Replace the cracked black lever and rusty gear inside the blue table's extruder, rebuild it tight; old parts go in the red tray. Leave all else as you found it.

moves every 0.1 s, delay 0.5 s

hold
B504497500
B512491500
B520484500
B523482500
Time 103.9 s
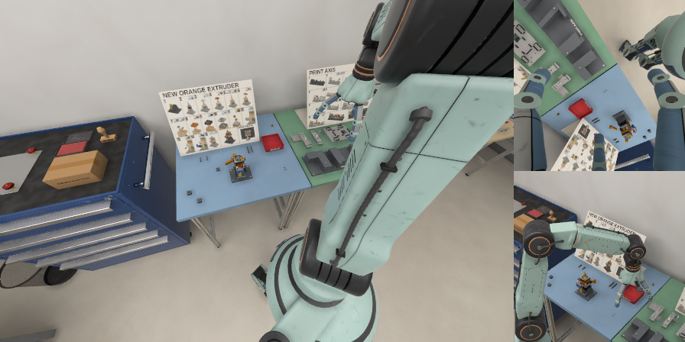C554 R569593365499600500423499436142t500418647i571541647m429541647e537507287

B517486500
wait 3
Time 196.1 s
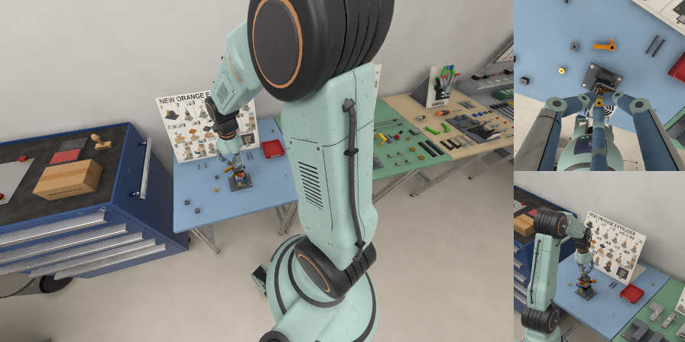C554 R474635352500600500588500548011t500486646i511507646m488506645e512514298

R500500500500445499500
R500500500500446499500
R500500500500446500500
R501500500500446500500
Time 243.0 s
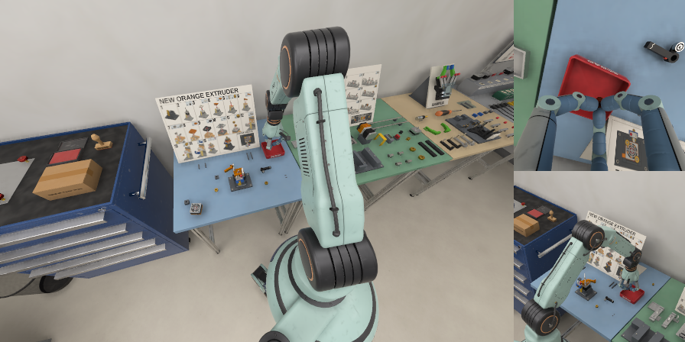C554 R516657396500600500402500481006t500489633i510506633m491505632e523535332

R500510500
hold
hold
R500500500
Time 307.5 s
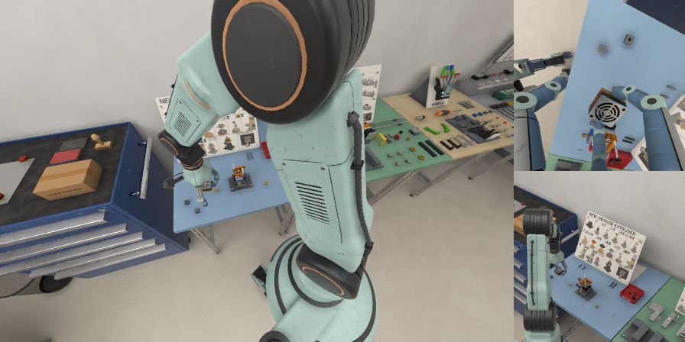C554 R455633325500600499486500599063t500440647i526515647m475514647e509512288

R531500526500495499500
R523503519501497499500
R513505511501498499500
R505503504
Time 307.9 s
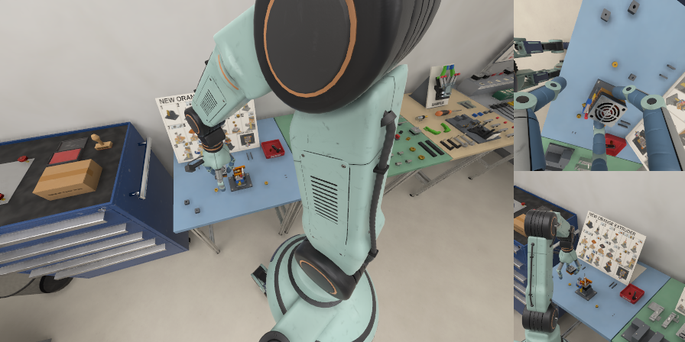C554 R470630337499600500478500598063t500440647i526515647m475514647e516510289

R501501501
hold
R500500500
R500500500
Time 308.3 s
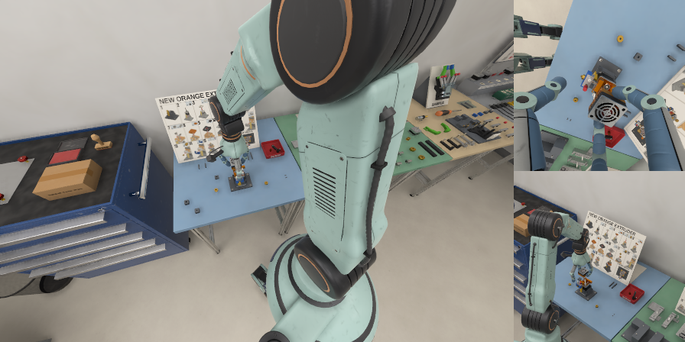C554 R480631346500600499472500596063t500440647i526515647m475514647e517510292

R500503500500501500500
R500507500
hold
R500502500
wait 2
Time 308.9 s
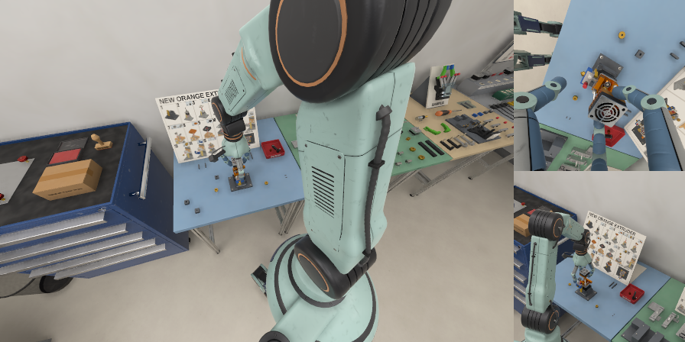C554 R480631346500600500473500596063t500440647i526515647m475514647e517511292

hold
R500501500
R500503500
R500504500
R500503500
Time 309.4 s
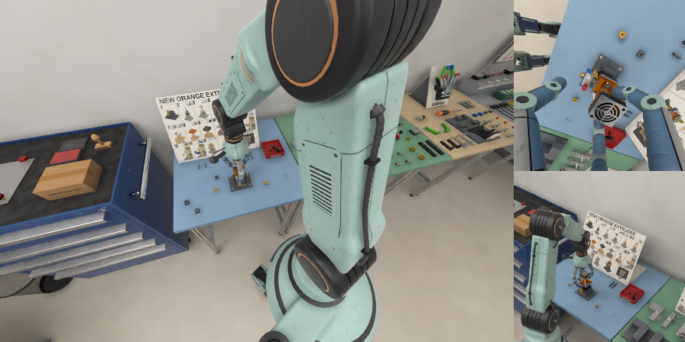C554 R480633346500600500473500596063t500440647i526515647m475514647e517511293

R500503500
R500504500
R500504500
R500503500
R500503500
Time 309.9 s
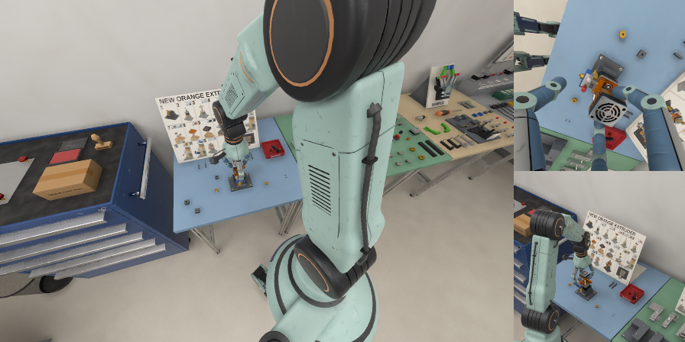C554 R480634346500600500473500596064t500440647i526515647m475515647e516511294

R500503500
R500504500
R500504500
R500503500
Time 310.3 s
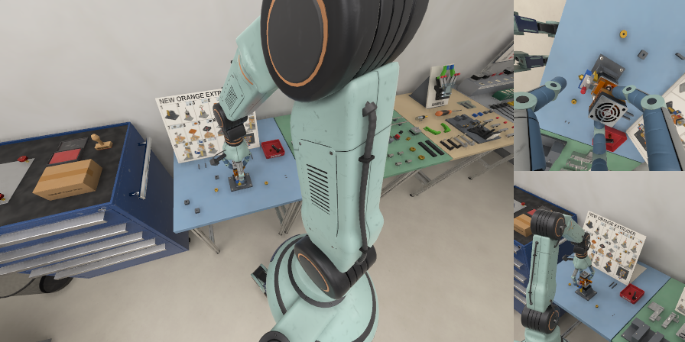C554 R480636346500600500473500596064t500440647i526515647m475515647e516512295

R500503500
R500503500
R500503500
R500504500
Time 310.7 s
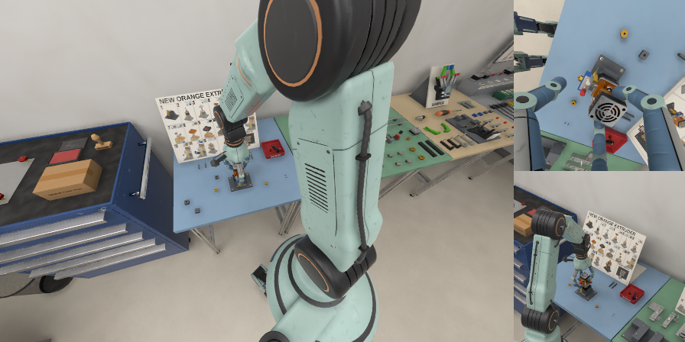C554 R480638346500600500473500596064t500440647i526515647m475515647e515512296

R500504500
R500503500
R500503500
R500504500
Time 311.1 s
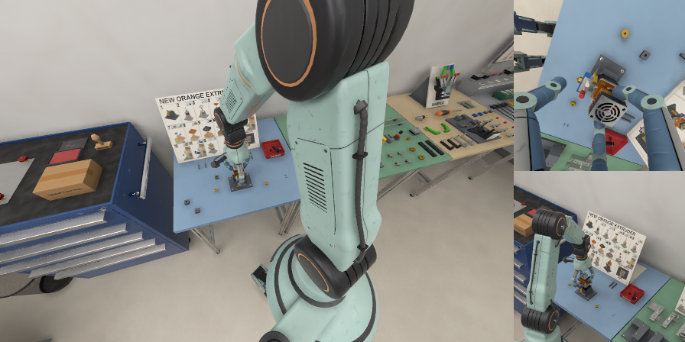C554 R480639346500600500473500596064t500440647i526515647m475515647e514513296

R500504500
hold
hold
hold
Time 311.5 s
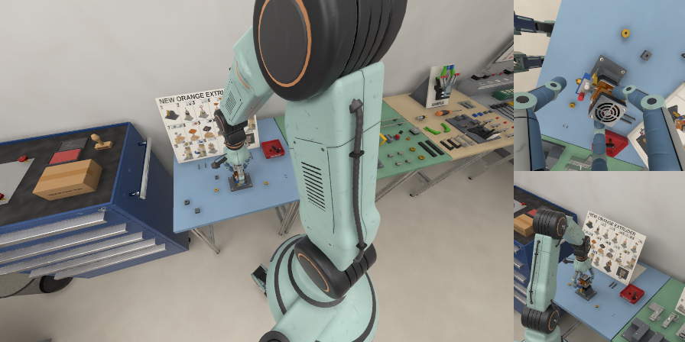C554 R480641346500600500473500596064t500440647i526515647m475515647e514514297

Ri505503500m495503500
hold
hold
Ri505503500m495503500
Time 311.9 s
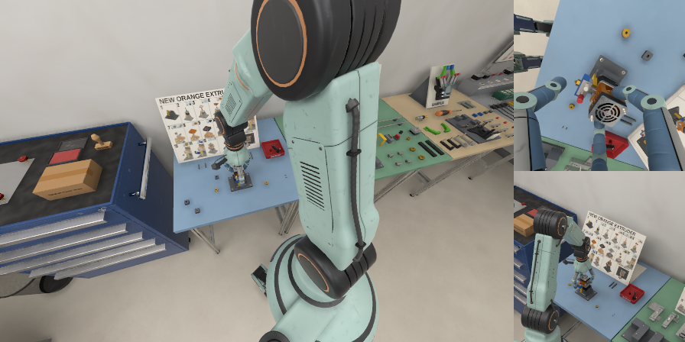C554 R480641346500600500473500596064t500440647i526515647m475515647e513514298

hold
hold
Ri500500499m499500499
hold
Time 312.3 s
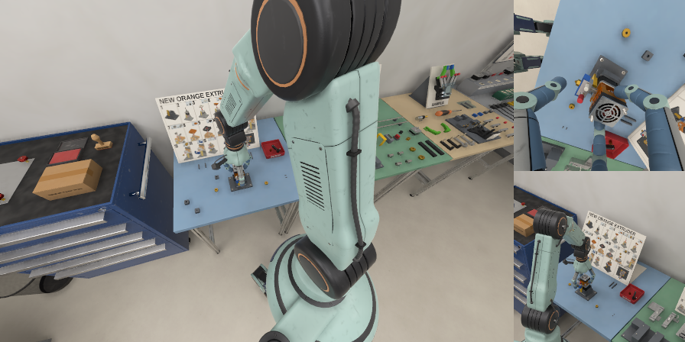C554 R480642346500600500473500596071t500440647i530517647m470517647e513514298

hold
R500496500
R500491500
R500483500
R500478500
R500477500
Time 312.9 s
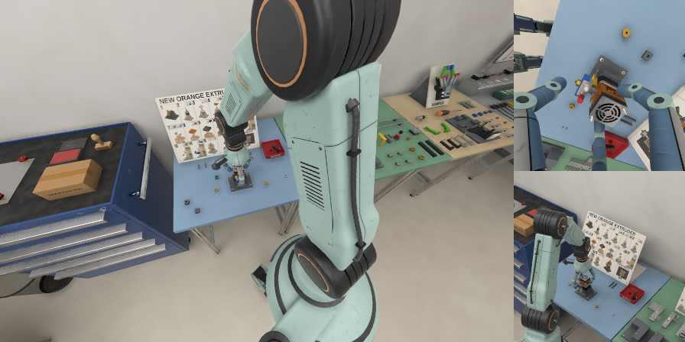C554 R480641346500600500473500596074t500440647i532518647m468519647e513514298

R500481500
R500489500
R500496500
hold
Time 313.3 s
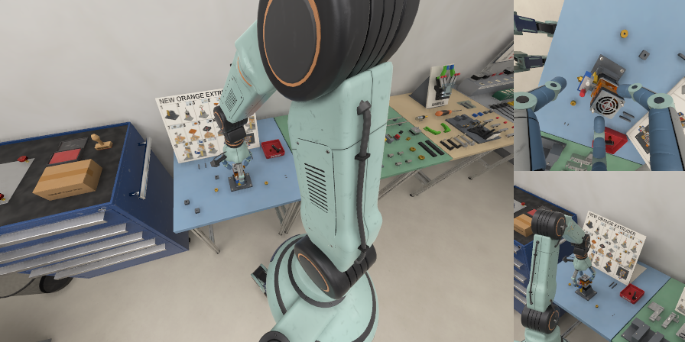C554 R480635346500600500473500596074t500440647i532518647m468519646e516512294

hold
Ri501501500
Rt500497501i506504502m494503502
Rt500489502i518511504m482511504
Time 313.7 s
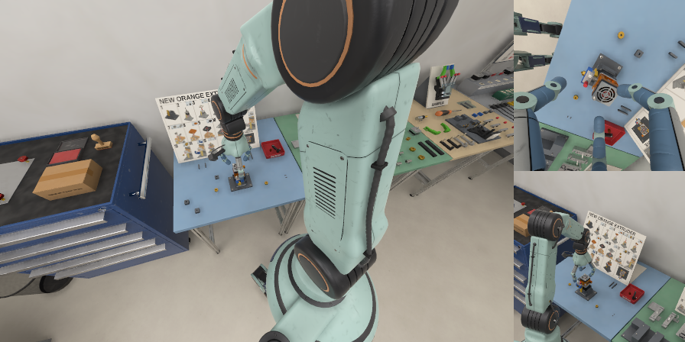C554 R480629346500600500473500596074t500440647i532518647m467519646e518510291

Rt500485501i530518502m470518502
Rt500482499i532519498m468519498
Ri523513496m477513496
hold
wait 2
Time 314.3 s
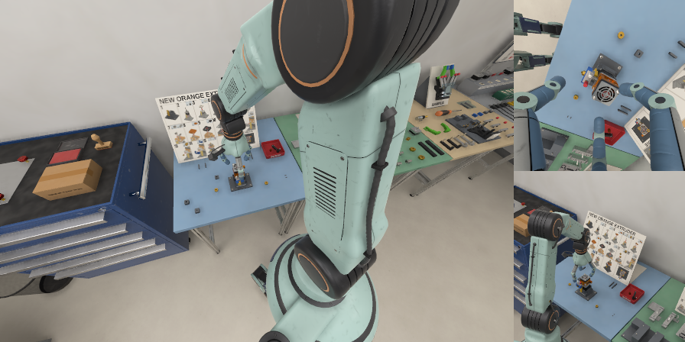C554 R480629346500600500473500596104t500430648i548528650m452528650e518510291

hold
Rt500506500i495497500m506497500
Rt500514503i486492503m514492503
Rt500537507i471483506m529483506
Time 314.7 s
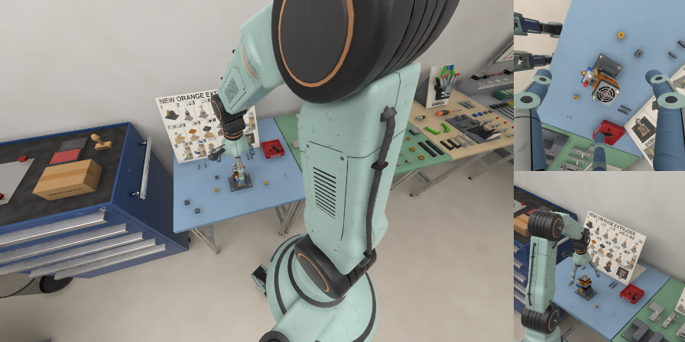C554 R480629346500600500473500596142t500418647i570541647m430540647e518510291

Rt500543505i471483504m529483504
Rt500540501i471483501m529483501
Rt500525497i471483496m529484496
Rt500516495i477487495m522487495
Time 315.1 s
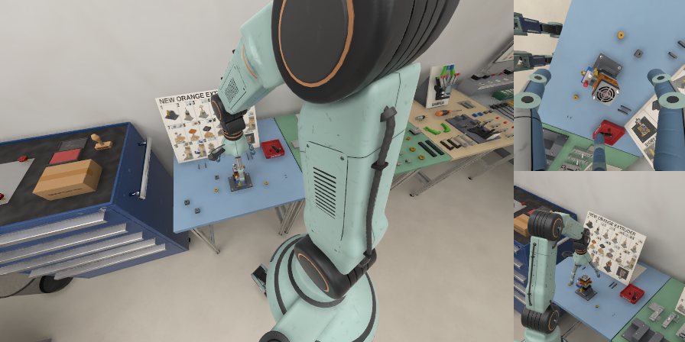C554 R480629346500600500473500596141t500421647i568539647m433539647e518510291

Rt500510495
hold
Rt500503498
hold
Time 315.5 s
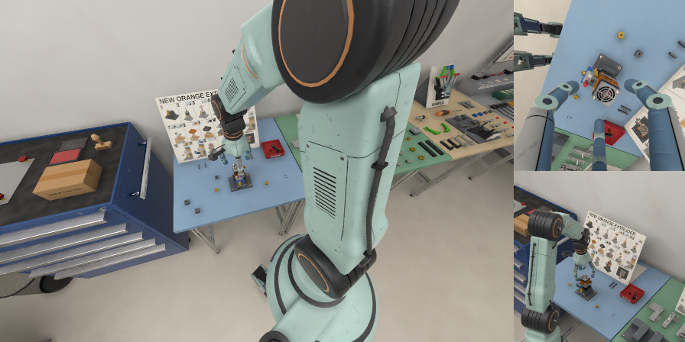C554 R480629346500600500473500596052t500471652i531518651m469518651e518510291

hold
R508500500500497500500
R518501501500493500500
R529504501500489500500
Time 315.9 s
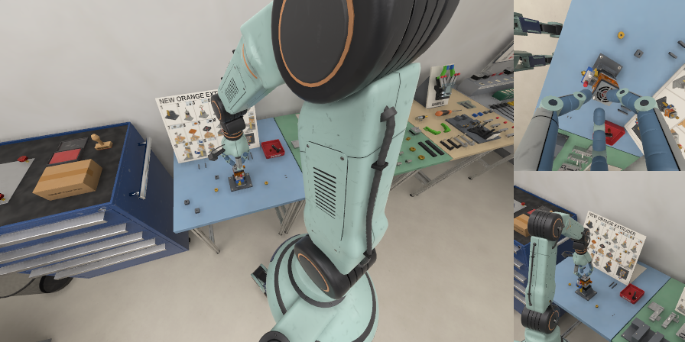C554 R480629346500600500473500596023t500481647i517510647m483510647e518510291

R536508501500486500500
R536516501500483500500
R532524501500482499500
R526531501500483499500
R521535501500484499500
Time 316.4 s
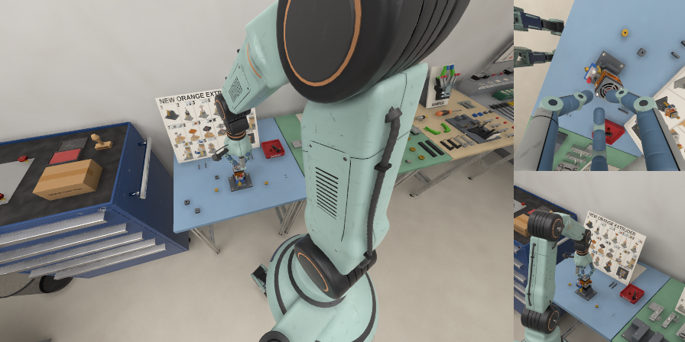C554 R485630347500600500466500594023t500481647i516510647m483510647e520509290

R518537502501484499500
R516536501501486500500
R512530500500490500500
R507521500500494499500
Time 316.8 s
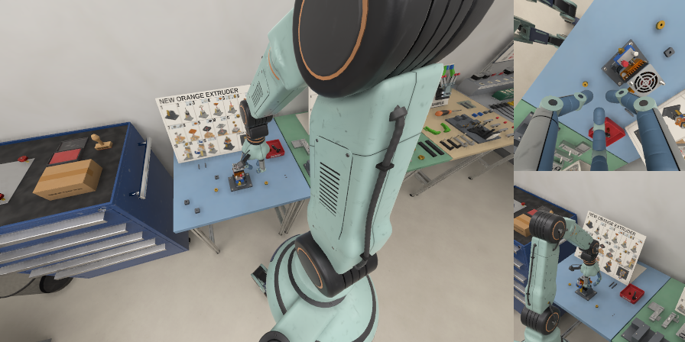C554 R500638347499600500444500583023t500481647i516510647m483510647e522510295

R502511500501497499500
R500503500501499500500
hold
hold
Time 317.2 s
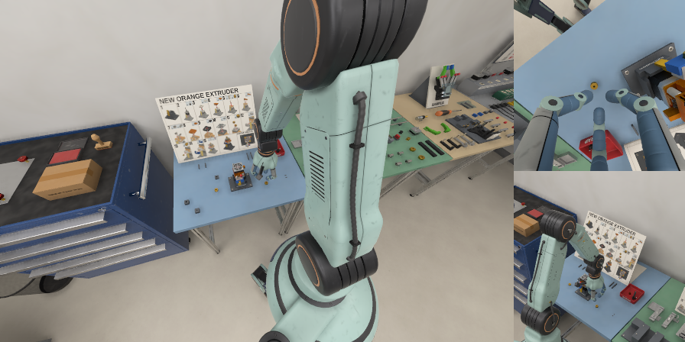C554 R508654347500600499427500568023t500481647i516510647m483510647e520516306

R500507500
R500513500
R500515501
R500514500
